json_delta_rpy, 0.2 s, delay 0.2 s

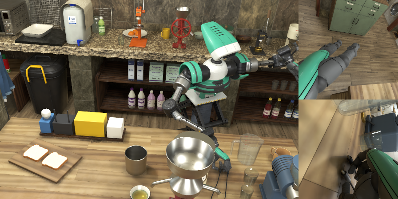R 687 -361 3, 41 -34 -84, 66 75 2, 10, tips 18 29 106, 18 64 107, 7 44 74, -10 40 66, -21 39 60. L 499 288 335, 64 -50 -58, -38 -86 34, 48, tips 69 -87 87, 34 -144 97, 5 -157 98, -23 -148 94, -49 -123 83. Base. Camera 1586 -1232 1209, -76 36 -54, 41 91 3

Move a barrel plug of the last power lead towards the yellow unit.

{"right": {"position": {"x": 0.2, "y": 0.3, "z": 0.3}}}
